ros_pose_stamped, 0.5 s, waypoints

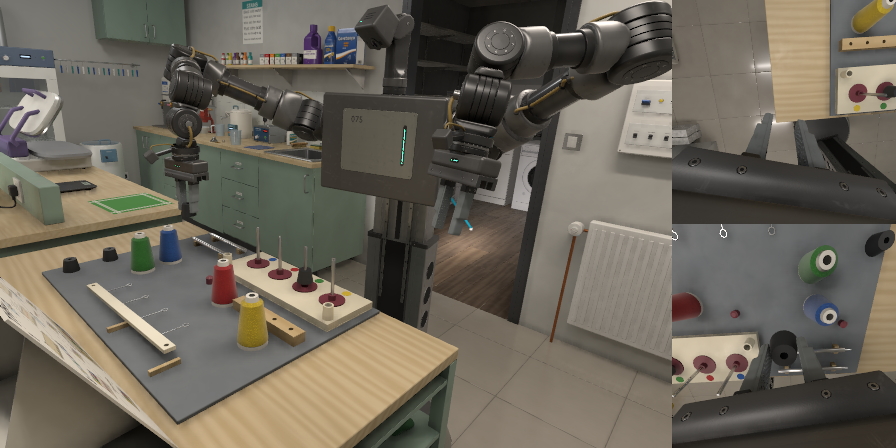R 465 -355 176, 1 -1 -100, -3 -100 1, 33. L 472 310 266, 18 -10 -98, -48 -88 0, 30. Base. Camera 1160 506 476, -82 -49 -30, -53 85 4
right_pose: {position: {x: 0.4650, y: -0.3549, z: 0.1760}, orientation: {x: 1.000, y: -0.013, z: 0.003, w: 0.003}}
right_gripper: {position: 0.0334}
left_pose: {position: {x: 0.4722, y: 0.3100, z: 0.2659}, orientation: {x: 0.964, y: -0.246, z: 0.102, w: 0.026}}
left_gripper: {position: 0.0299}
base: {forward: 0.0000, left: 0.0000, turn_left: 0.000}

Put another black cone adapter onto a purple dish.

right_pose: {position: {x: 0.3902, y: -0.2671, z: 0.1681}, orientation: {x: 1.000, y: -0.012, z: -0.001, w: 0.000}}
right_gripper: {position: 0.0004}
left_pose: {position: {x: 0.4722, y: 0.3100, z: 0.2657}, orientation: {x: 0.963, y: -0.246, z: 0.103, w: 0.026}}
base: {forward: 0.0001, left: 0.0000, turn_left: 0.000}
